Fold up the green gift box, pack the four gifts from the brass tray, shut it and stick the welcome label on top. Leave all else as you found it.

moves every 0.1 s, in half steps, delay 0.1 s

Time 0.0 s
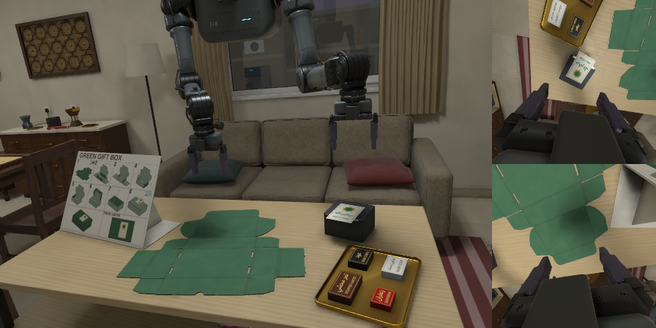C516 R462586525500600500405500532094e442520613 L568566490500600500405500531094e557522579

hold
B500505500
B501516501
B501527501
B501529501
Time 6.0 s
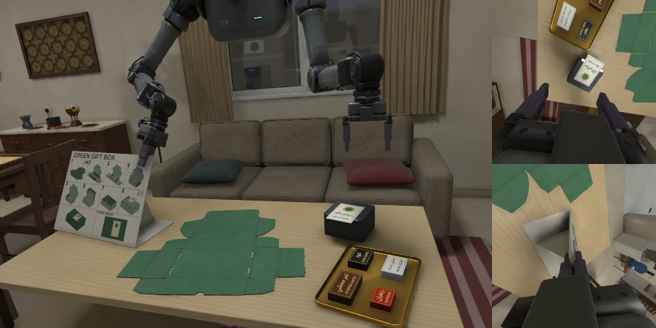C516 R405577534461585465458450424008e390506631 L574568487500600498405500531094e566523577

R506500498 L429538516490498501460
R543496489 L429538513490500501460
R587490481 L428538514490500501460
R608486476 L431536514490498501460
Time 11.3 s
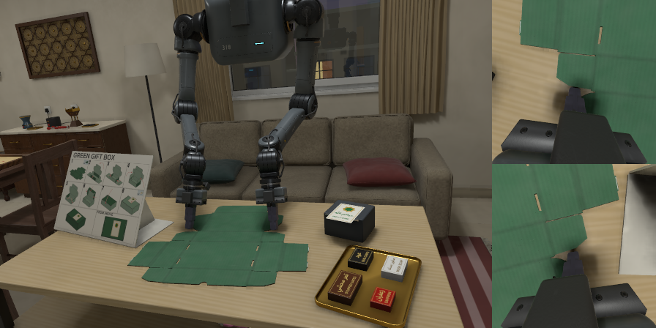C516 R441633529482594470404491528000e432548628 L512633512498594465404509528000e554549604

R553500568 L547502552500504500500
R551500567 L547502552
R548500569499502498500 L544502552
R543502571 L540502553501502502500
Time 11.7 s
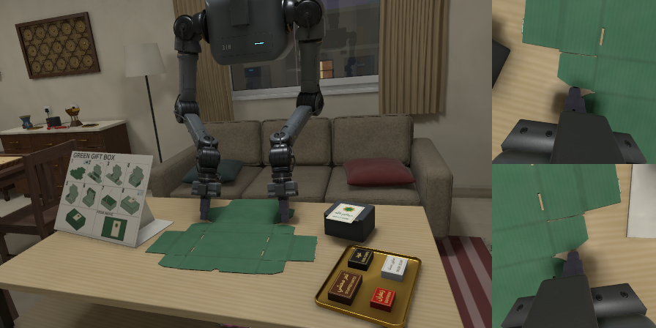C516 R450632542482594470405491529000e431548636 L521633522498593465405509530000e561549613

R540502571502502499500 L538502557
R536502567502504499500 L535502554502502499500
R522502542500502500500 L520500533
R507502515 L506500510500502500500
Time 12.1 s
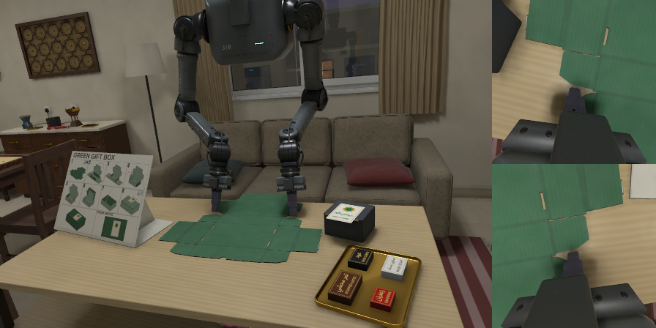C516 R458633557482594470405492531000e430548646 L529633533497594465405509531000e567547625

hold
hold
hold
hold
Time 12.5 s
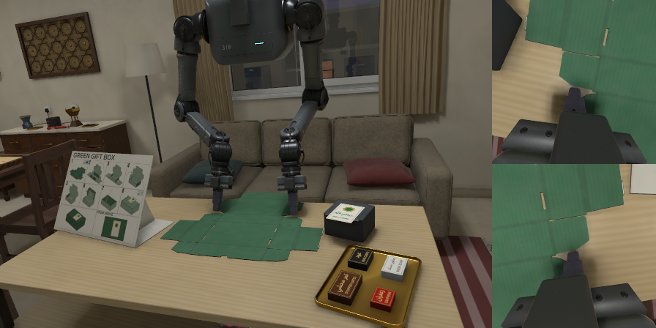C516 R459633557482594470405492531000e429548646 L529633534497594465406508532000e568546627

R500470503498500501500 L501474483502508499540
R505444512496500501500e461490504 L503452466503520497540
R527458538491500502500 L504462452505540493540
R550484565487500503500 L504484446508558491540
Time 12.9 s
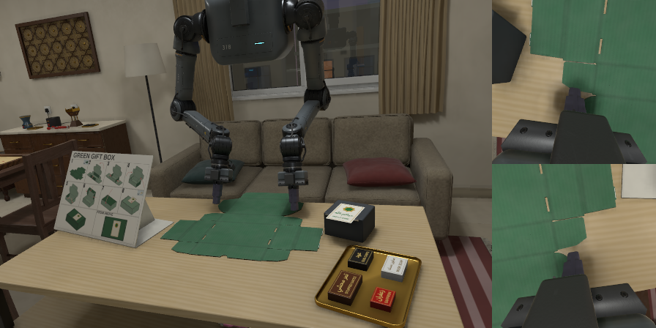C516 R460625559481593468405492531000e425547647 L529626529494594467410509542000e570547625

R564498582487500503500 L507494447511564491540
R563498580485500505500 L507496449511562491540
R562498579485500505500 L504496449509562492540
R562500579487500506500 L507498452508562491540
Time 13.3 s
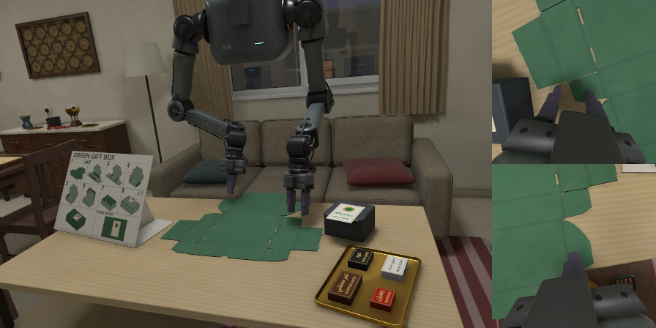C516 R473624577479588458405493532000e423546647 L530625517488597478441511580056e570549612

R565498579485500505500e567510545 L507498452508562491531
R563498577485500505500e578502576 L508496451509560492500
R559502576485500505500e582492587 L507496452509560492500
R557506567485500505500e578482583 L507498452509562489500
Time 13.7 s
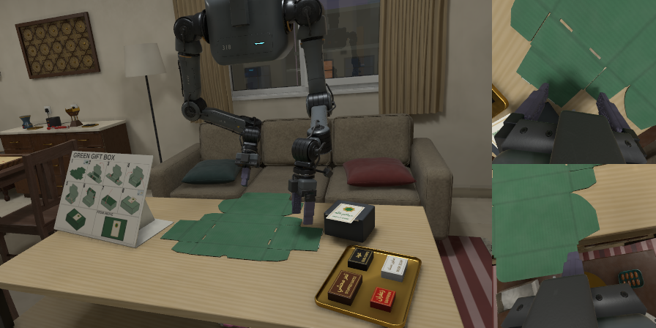C516 R487623594477582448406493532000e437548657 L532624506488599491485507599094e566549595

R552524545486498502500e572482560 L508500448509560489500
R546544524483498499500e570484535 L506506448509554492500
R541558507480500496500e570490508 L498524454505536496500
R537562500482500497500e568496484 L494540465502518499500
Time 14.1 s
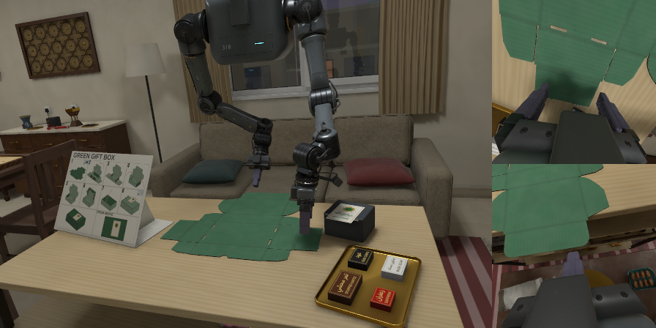C516 R498631603476575438405497532000e453544670 L533625495492600502528501596094e565544573

R521540500490500498500e543500482 L499530483502506499500
R506512498
hold
L500502503
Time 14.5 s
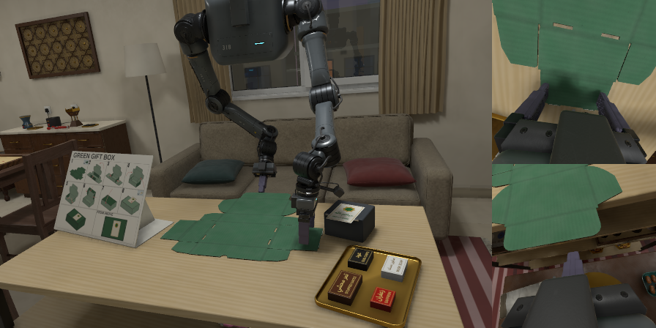C516 R502637603477571433405500533000e463544668 L533630491493600503533500595094e565540564

hold
hold
R496514493 L500506500
R493528482 L501512502
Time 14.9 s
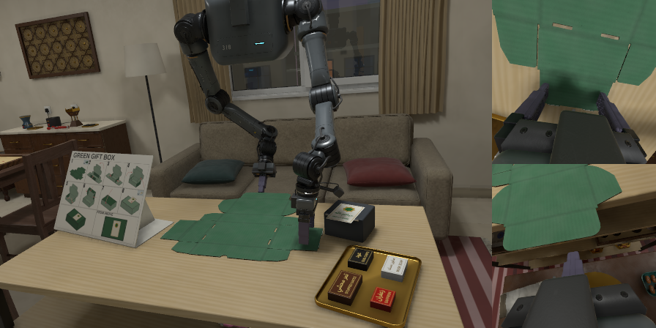C516 R502638603477571434405500532000e463544668 L533630492493600503532500595094e565540564

R488520468 L500512500
R485508458 L500512500
R483502452 L498512501
R485494455 L500512500
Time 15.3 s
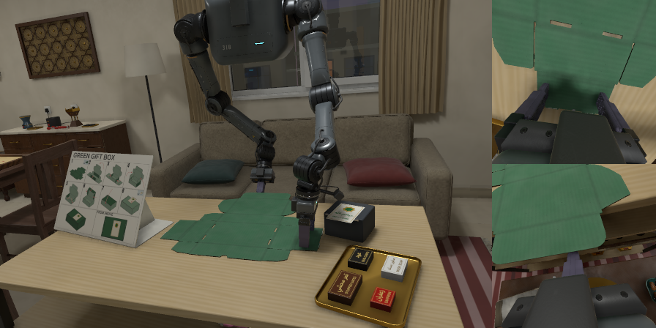C516 R499641595477571434405500533000e463545663 L533633492493600502532500595093e565540564

R490456469 L500514503
R493414477e452502520
R495396478497498500500e453502519 L499514511
R494396474e471496525
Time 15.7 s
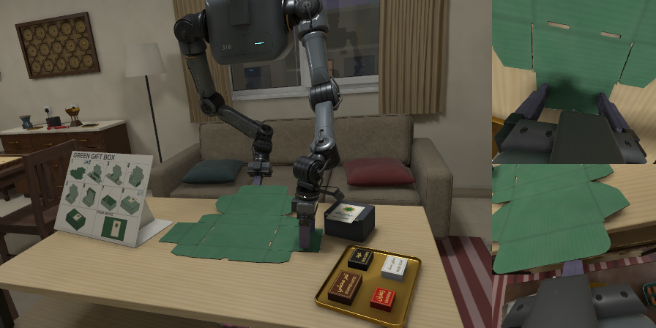C516 R497629589478571434405500532000e456546664 L533633491494600502532500595094e564539563

R491398465496500501500e497488537
R486400459493502504500e519484544
R483404452493502504500e524486535
R480408446494500502500e525488523
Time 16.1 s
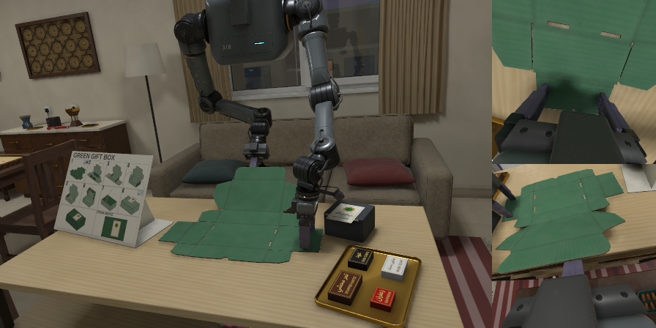C516 R495607581477569431405500532000e454544672 L533633491494600502532500595094e564539563

R477414439494500502500e521494503
R473424434494500502500e515504484
R473430426494500502500e528502481
R471440420494502502500e531504471
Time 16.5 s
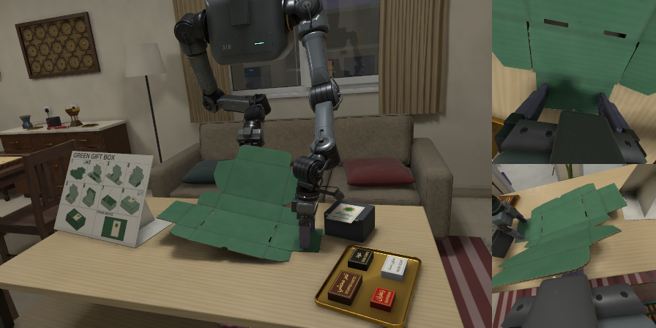C516 R490589566476566428405500532000e458543673 L533633491494600502532500595094e564539563

R470456415494502502500
R467472412494500502500
R469502411
R471530414499500498500
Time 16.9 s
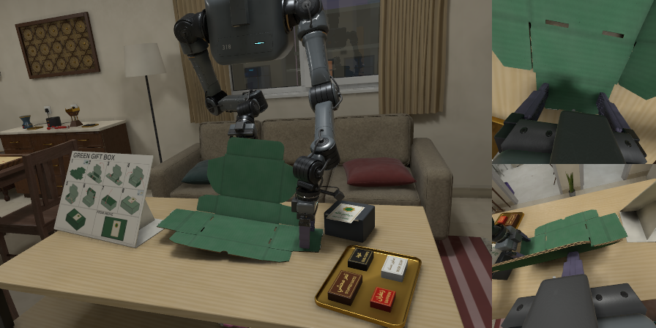C516 R483581547475562426405500532000e463545663 L533633491494600502532500595094e564539563

R478554422499500493500
R483570431501498486500
R486582441504498473500
R491592450504496462500
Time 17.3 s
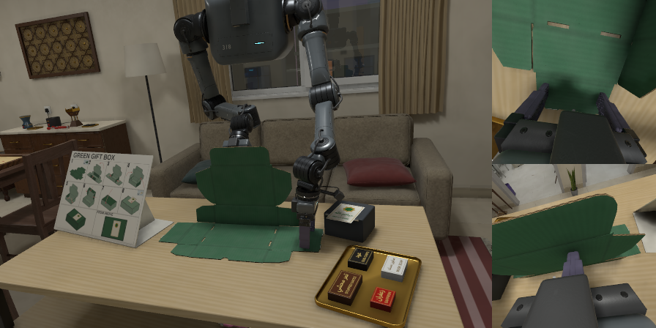C516 R478593529480564426406507532000e461548650 L533633491494600502532500595094e564539563

R491596458509494453500
R490596464513492447500e461508467
R488586468518490456500e466506450
R486574475524488472500
